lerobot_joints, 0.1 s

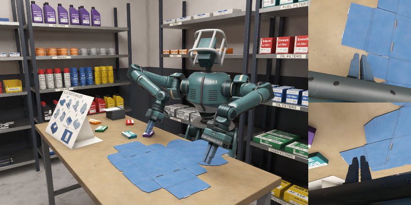R joints 118 37 -126 119 -109 72 -67, 477 -197 873, 44 -22 -87, 48 87 2, 6. L joints 99 29 -112 57 -71 51 -4, 693 208 876, 42 -23 -88, -47 -88 0, 5. Torso joints 297. Base. Camera 1593 477 1303, -85 -48 -20, -49 87 -1
{"right_j1.pos": 117.6, "right_j2.pos": 37.0, "right_j3.pos": -125.9, "right_j4.pos": 118.8, "right_j5.pos": -109.3, "right_j6.pos": 72.1, "right_j7.pos": -66.7, "right_grip.pos": 5, "left_j1.pos": 98.7, "left_j2.pos": 28.9, "left_j3.pos": -112.0, "left_j4.pos": 56.6, "left_j5.pos": -71.3, "left_j6.pos": 50.9, "left_j7.pos": -4.4, "left_grip.pos": 5, "t1.pos": 296.6, "forward.pos": 0.0, "left.pos": 0.0, "turn_left.pos": 0.0}

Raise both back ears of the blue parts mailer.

{"right_j1.pos": 114.6, "right_j2.pos": 37.6, "right_j3.pos": -124.8, "right_j4.pos": 118.9, "right_j5.pos": -112.2, "right_j6.pos": 73.4, "right_j7.pos": -66.0, "right_grip.pos": 0, "left_j1.pos": 96.9, "left_j2.pos": 28.4, "left_j3.pos": -112.0, "left_j4.pos": 55.6, "left_j5.pos": -71.5, "left_j6.pos": 48.9, "left_j7.pos": -5.5, "left_grip.pos": 0, "t1.pos": 296.9, "forward.pos": 0.1, "left.pos": 0.0, "turn_left.pos": 0.0}
